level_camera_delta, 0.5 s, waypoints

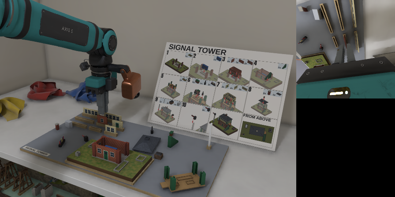R -142 379 867, 0 100 -1, 44 0 90, 9. Camera 450, 1 36 93, 100 -2 0

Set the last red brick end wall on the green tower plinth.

R495524503500500500503
